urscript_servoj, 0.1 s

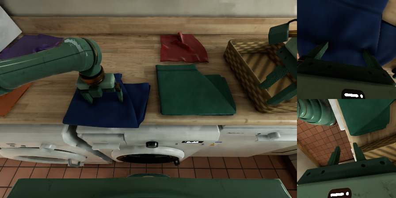R joints 117 75 -88 133 154 -127 22, 334 -308 1089, -1 0 -100, 99 -12 -1, 41. L joints 78 43 -78 118 116 -118 116, 417 170 931, 0 0 -100, 6 -100 0, 110. Torso joints 315. Base. Head 0 56. Camera 146 0 1339, 56 0 -83, 0 -100 0
servoj([2.0416, 1.3172, -1.5302, 2.3252, 2.6814, -2.2193, 0.3803]) # right
rq_move(160) # right
servoj([1.3691, 0.7584, -1.3538, 2.0630, 2.0332, -2.0526, 2.0166]) # left
rq_move(1) # left
set_torso([0.315])
set_base([0.000, 0.000, 0.0000])
set_head([0.0015, 0.9797])

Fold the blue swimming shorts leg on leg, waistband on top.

servoj([1.3685, 0.7567, -1.3594, 2.0656, 2.0320, -2.0488, 2.0335]) # left
